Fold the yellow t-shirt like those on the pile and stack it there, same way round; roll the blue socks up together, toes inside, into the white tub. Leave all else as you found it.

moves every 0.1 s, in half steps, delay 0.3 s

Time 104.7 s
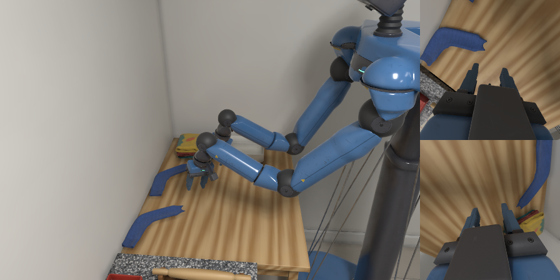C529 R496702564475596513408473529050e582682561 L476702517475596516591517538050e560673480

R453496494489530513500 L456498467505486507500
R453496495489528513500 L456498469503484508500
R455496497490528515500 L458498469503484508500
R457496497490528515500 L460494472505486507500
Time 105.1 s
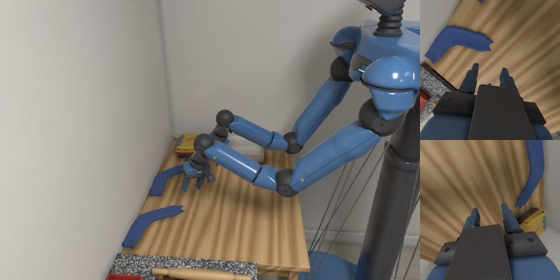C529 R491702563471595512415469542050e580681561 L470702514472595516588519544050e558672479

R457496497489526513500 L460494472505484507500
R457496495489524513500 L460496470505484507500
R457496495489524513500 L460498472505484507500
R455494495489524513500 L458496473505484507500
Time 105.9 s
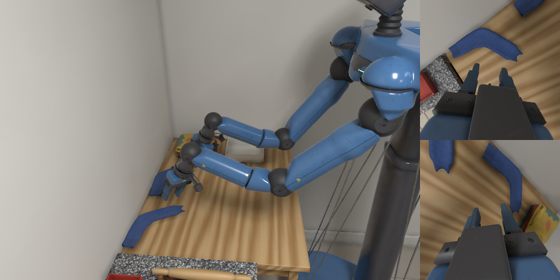C529 R470701562457590512446464576047e571675561 L452701501458590514572523565047e552667474

R457494495487520512500 L463494476507482507500
R457494495487520512500 L463494478507482507500
R459494495488518514500 L463496478507482507500
R459494495488518514500 L463494478509482507500
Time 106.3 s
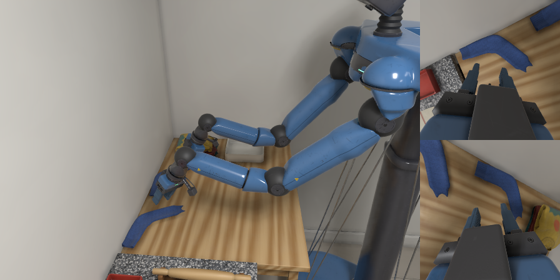C529 R461700561451587511463468587047e567671560 L443700496451586513561523575047e549665472

R459494495487518512500 L463492480511482509500
R457492495487518512500 L465494480511482509500
R457494495485518512500 L465494480513482507500
R459494495486516514500 L465492480513480507500
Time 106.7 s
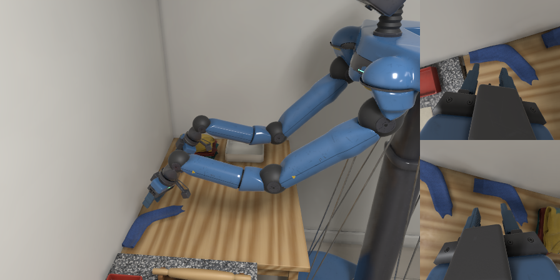C529 R451699560445583510480474594047e562667560 L434699491445583511549521585047e545661470

R459492495488516514500 L465492480513480509500
R459492495487516512500 L466492482513480509500
R459490493485514512500 L466492484515480508500
R459492493485514512500 L466492484515480508500
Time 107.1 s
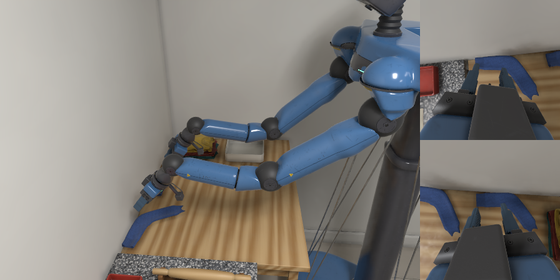C529 R441698559439578510495484598047e557661559 L426697487439578510534515593047e542657469

R457492495485514512500 L466492484515480508500
R461492495487512512500 L470492485515482508500
R477496497493506509500 L483494490509488505500
R494498499
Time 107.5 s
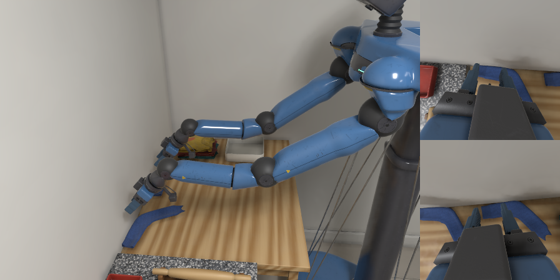C529 R432696557433574509507495600047e552654559 L418696483433573509519505598047e538652468

hold
hold
R502500500 L500500502
R500506500e500506500 L500508500e500506500
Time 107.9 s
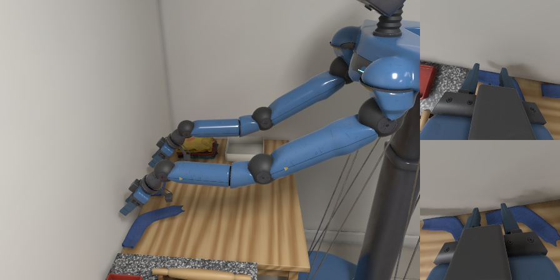C529 R427695557430571508512500599047e548648558 L415695481430571508512500599047e536649467

R500520500e498518500 L500520500e500520500
R500534500e500532500 L500534500e500534500
R500544500e500538500 L500544500e500540500
R500548500e498538500 L500550500e500540500
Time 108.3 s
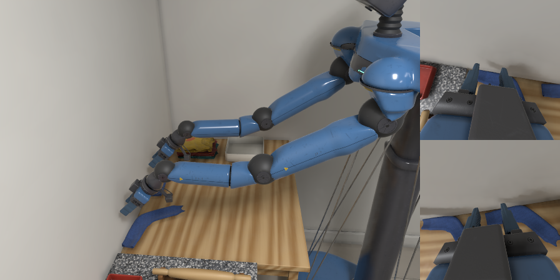C529 R427697557430570508511500599047e548649558 L415697481430571508512500599047e536649467

R500544500e500538500 L500544500e500540500
R502540500e500540500 L500538500e500540500
R502538500e500538500 L502538500e500540500
R502534500e500536500 L502534500e500538500
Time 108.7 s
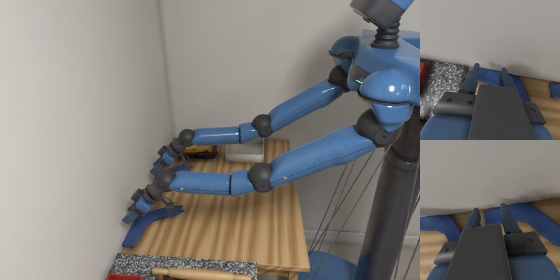C529 R427707557430571508511500599047e548657558 L415707481430571508512500599047e535657467

R500534500e498534500 L500534500e500536500
R500536500e498536500 L500534500e500538500
R500536500e500538500 L500536500e500540500
R502536500e500540500 L500536500e500540500
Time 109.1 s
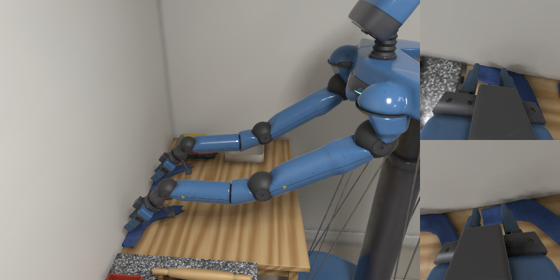C529 R427715557430571508511500599047e548665558 L415715481430571508512500599047e536666467

R502536500e500538500 L500536500e500538500
R500530500e500538500 L500530500e500538500
R500518500e500532500 L500518500e500534500
hold
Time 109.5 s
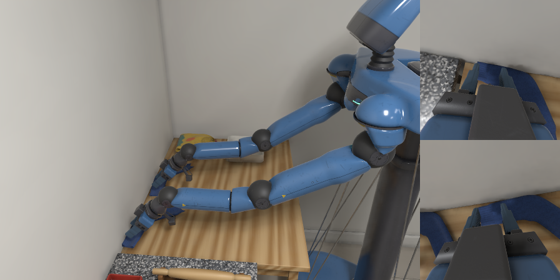C529 R427724557430571508511500599047e548674558 L415724481430571508512500599047e535674467

hold
hold
hold
hold
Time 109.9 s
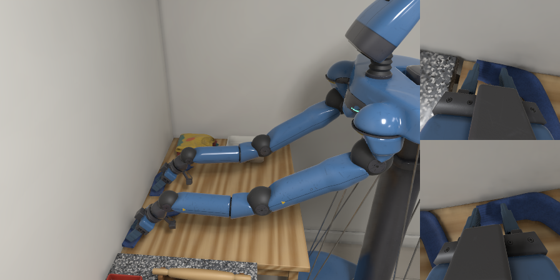C529 R427727557430571508511500599047e548681558 L415727481430571508512500599047e536681467

R500506500 L500506500
R500510500 L500510500
R500512500498502500500 L500512502
R500512500 L500514502502500500500
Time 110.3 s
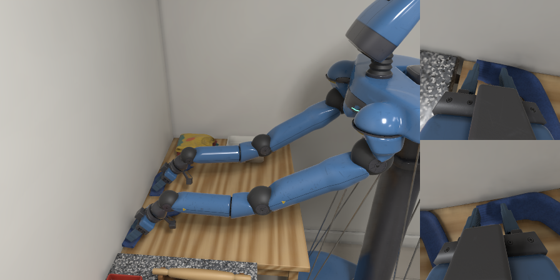C529 R427727557430571508511500599047e548680558 L415727481430571508512500599047e535680467

R500514500 L502516500
R500516500 L502516498
R500514500 L500514500
R500508500 L500510502
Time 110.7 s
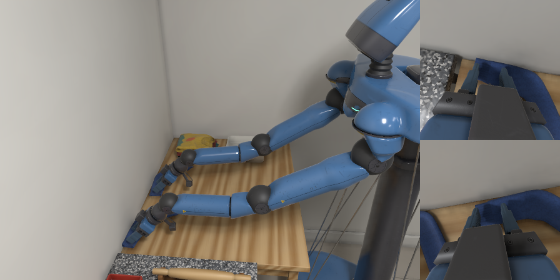C529 R427730557430571508512500599047e548680558 L415730481430571508512500599047e535679467

R500504500500500500497 L500504502500500500497
R502502500500500498496
R502502500500500498509
R500502500500500500500 L500502500500500500509
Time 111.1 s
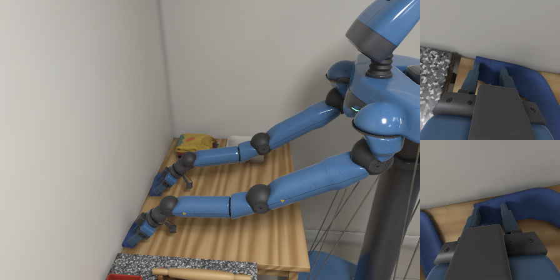C529 R427733557430570508512500599047e547678558 L415733481430571509512500599047e534679467

hold
hold
hold
hold
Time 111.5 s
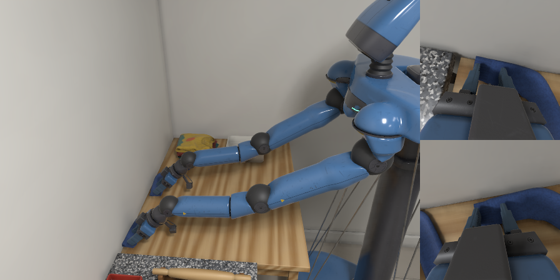C529 R427733557430571508512500599046e547678558 L415733482430571508512500599044e534678467

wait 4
R500502500500500500493 L500502500500500500494
L500504500
L500504500500500500494
R500502500500500500504
R500502500500500498504 L500504500500500498497
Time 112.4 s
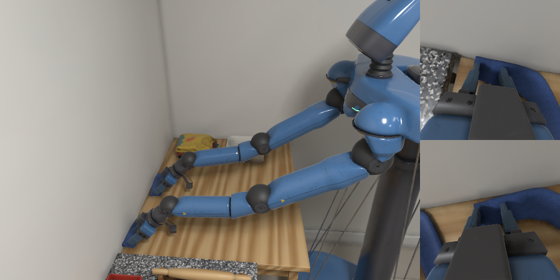C529 R427733557430571508512500599046e547678558 L415733482430571508512500599046e534679467

hold
R498502500500500500500
hold
R500502500500500500493 L500504500500500500494
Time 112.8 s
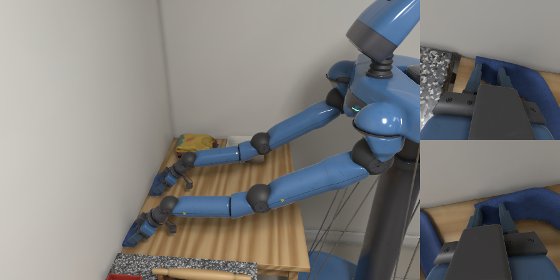C529 R427733557430571508512500599040e547678558 L415733482430571508512500599037e534678467

hold
R500502500500500500497
R500502500500500500490
L500504500500500500492
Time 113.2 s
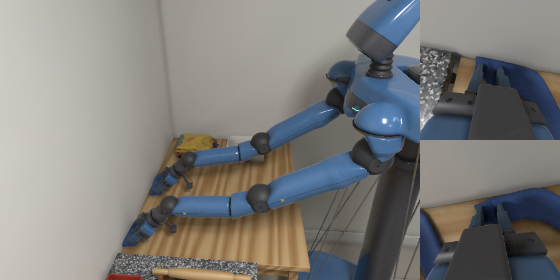C529 R427733557430571508512500599032e547678558 L415733482430571508512500599031e534678467

hold
hold
hold
R498502500500500498494 L500504500500500498492
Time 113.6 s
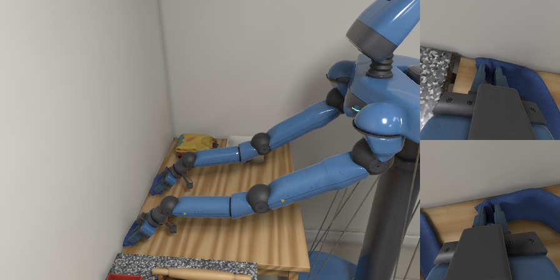C529 R427733557430571508512500599022e547678558 L415733482429570508512500599023e534679467

hold
R500502500500500500500
hold
hold
hold
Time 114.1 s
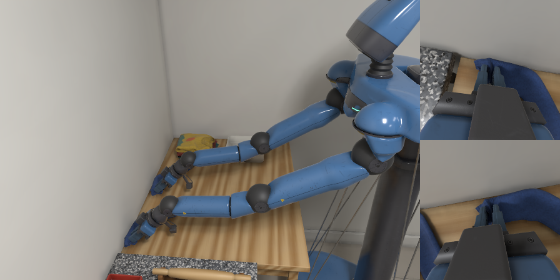C529 R427733557430571508512500599016e547677558 L415733482430571508512500599016e534678467

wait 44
R498502500500500500493 L500504500500500500494
hold
L500504500500500500494
hold
L500504500500500498497
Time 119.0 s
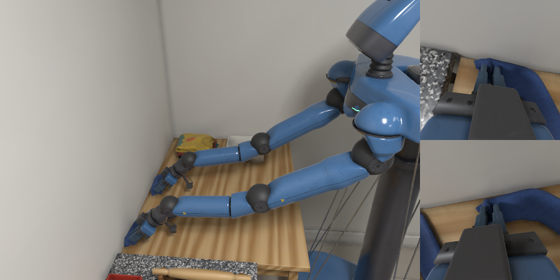C529 R427733557430571508512500599016e547678558 L415733482430571508512500599015e534678467

hold
R500502500500500498495
hold
R500502500500500500500
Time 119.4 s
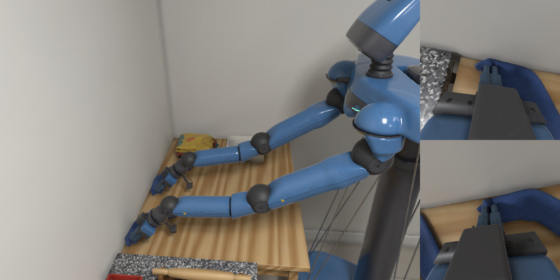C529 R427733557430571508512500599008e547678558 L415733482430571508512500599005e534678467

hold
hold
hold
hold
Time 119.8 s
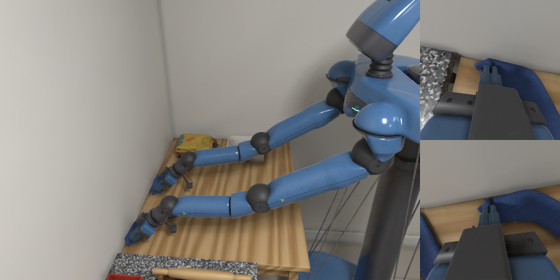C529 R427733557430571508512500599004e547678558 L415733482430571508512500599005e534678467

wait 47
R500500500 L500500500
R500490500e498486500 L500492500e500490498
R498474500e498470500 L500476500e500474498
R500458498e500462500 L500458498e500464498
R502448500e502464500 L502448500e502464498
R502450500e502464500 L502450500e502464500
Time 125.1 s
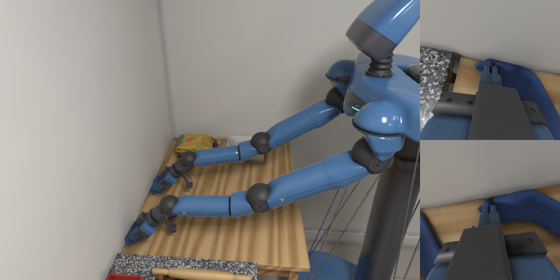C529 R427732557430571508512500599004e547677558 L415732482430571508512500599005e534678467

R500458500e500462500 L500458500e502462500
R500462500e500462500 L500462500e500462500
R500462500e500460500 L500462500e500462500
R500460500e500460500 L500460500e500460500
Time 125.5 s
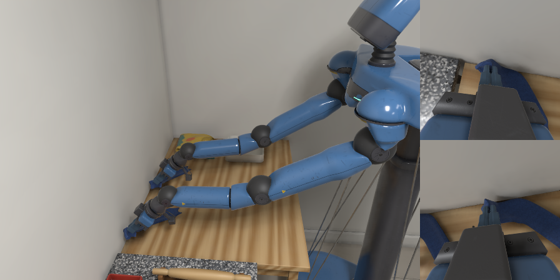C529 R427721557430571508512500599004e547669558 L415721482430571508512500599005e535670467

R500460500e500462500 L502460500e500462500
R502462500e500462500 L502462500e500462500
R502462500e500460500 L500462500e500460500
R500460500e500460500 L500460500e500460500
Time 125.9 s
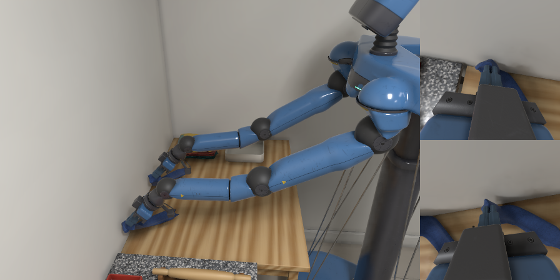C529 R427712556430571508512500599004e547660558 L415713481430571508512500599005e535661467

R500460500e500460500 L500460500e500462500
R500464500e500460500 L500466500e500460500
R502476500e498458500 L500476500e498460500
Re498476500 Le500478500
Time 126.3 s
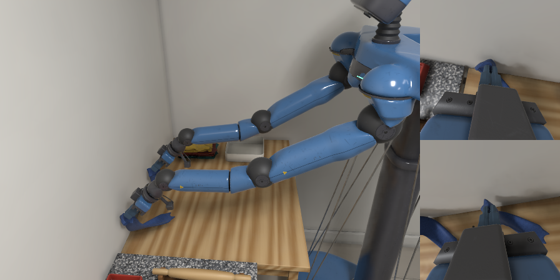C529 R427704556430571508512500599004e547652558 L415704481430571508512500599005e535652467

R500498500
hold
hold
hold
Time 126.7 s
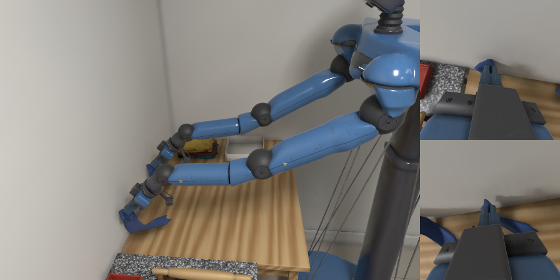C529 R427700556430571508512500599004e547644558 L415700481430571508512500599005e534644467

hold
hold
L502498500
hold
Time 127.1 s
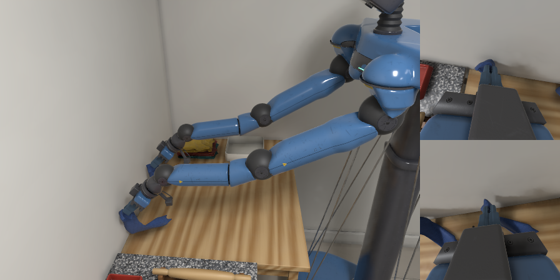C529 R427700556430571508512500599004e547644558 L415700481430571508512500599005e534645467

hold
R507480509 L507480507
R517452522 L518452516
R526438531 L531438525
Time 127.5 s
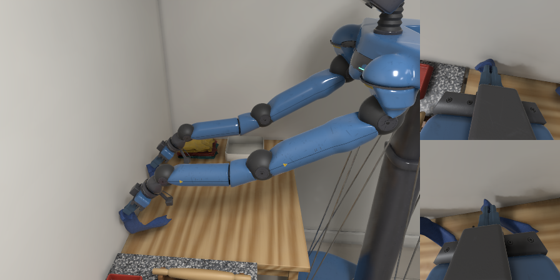C529 R427700556430571508512500599004e547644558 L415700481430571508512500599005e534645467

R528438533 L536436528500500502500
R528444531 L534442530
R528448531 L534448532
R530452531 L536452532
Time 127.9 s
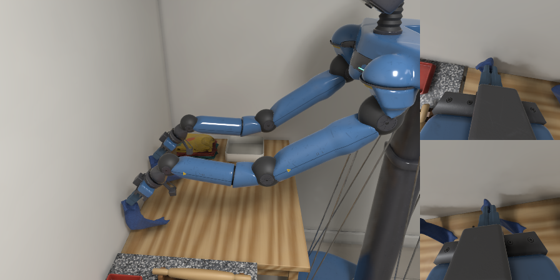C529 R431690561430571508512500599004e551652560 L420690485430571508512500599005e539652468

R532456530 L538456536
R534460532 L543460539
R536464532 L545464541
R538468534 L548468545
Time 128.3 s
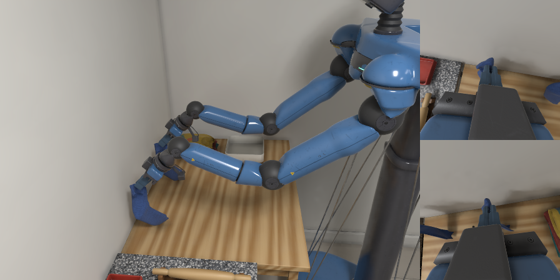C529 R438678568430571508512500599004e556658564 L428678492430570508512500599005e544658472

R542472535 L550472550
R544474535 L555474556
R549476539 L560476561
R553476538 L564476565
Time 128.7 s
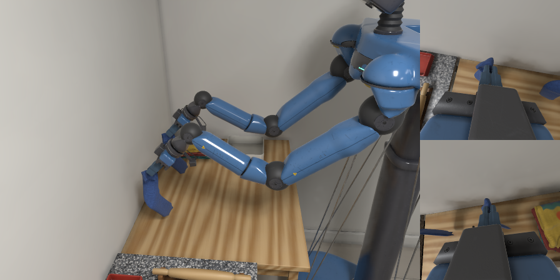C529 R446671576430571508512500599004e559662567 L438671502429570508512500599005e549662476

R555478536 L568478566
R556482534 L569480568
R554484532 L568486566
R552488528 L566488561
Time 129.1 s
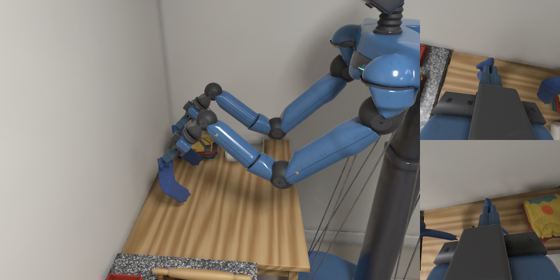C529 R458665584430571508512500599004e565667571 L452665516429570508512500599005e555666482

R549494524 L561492553
R545496521 L558496548
R542498517 L555498542
R540500513 L553500538
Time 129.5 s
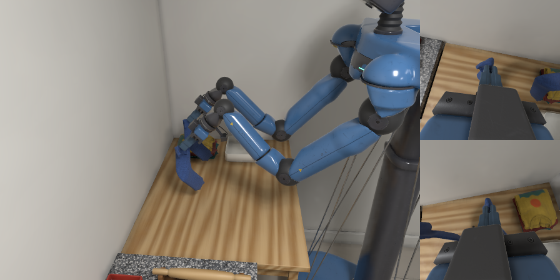C529 R470662591430571508512500599004e570672574 L467662530429570508512500599005e562668490

R540500513 L553502536
R540500511 L552502534
R538500512 L550502532
R535500510 L550504528
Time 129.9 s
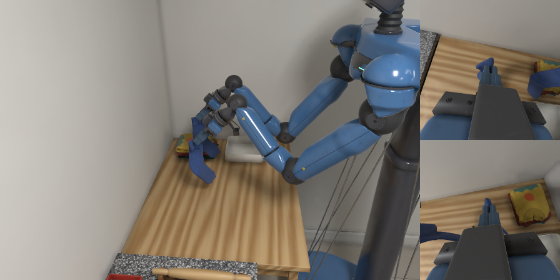C529 R479662594430571508512500599004e576676576 L480662539429570508512500599005e568671494

R535498506 L549506526
R535498504 L547506523
R532500502 L547508521
R522500501 L532508512
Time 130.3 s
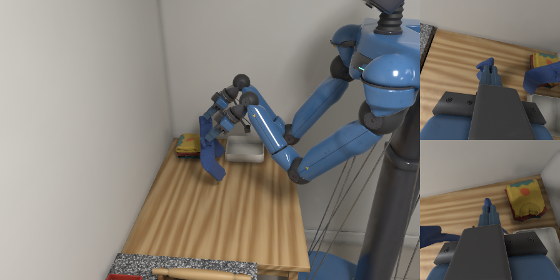C529 R488662597430571508512500599004e581679577 L491663546429570508512500599005e574673497

L513502505
hold
hold
hold
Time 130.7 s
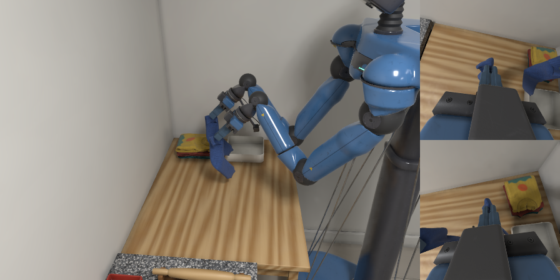C529 R494662597430571508512500599004e585681577 L499664550429570508512500599005e579675498

hold
hold
L500500498
hold
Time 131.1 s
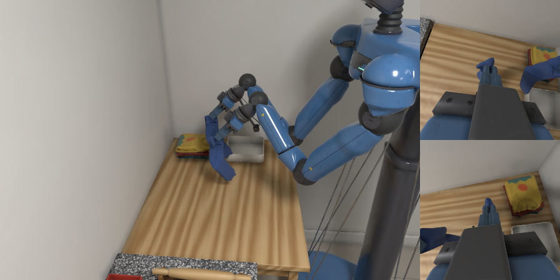C529 R493662597430571508512500599004e585681577 L499664550430570509512500599005e580675498

hold
hold
hold
hold
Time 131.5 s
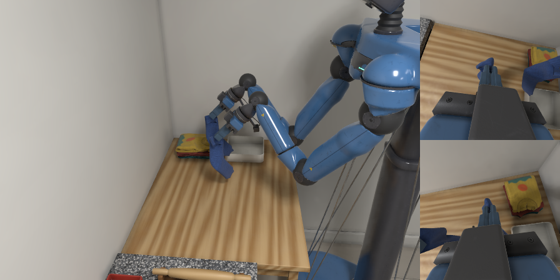C529 R493662597430571508512500599004e585681577 L499665550430570509512500599005e580675498

hold
hold
hold
hold
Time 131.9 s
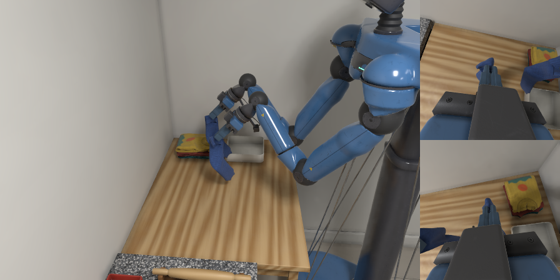C529 R493662597430571508512500599004e585681577 L499665550430570509512500599005e580675498

hold
hold
hold
hold
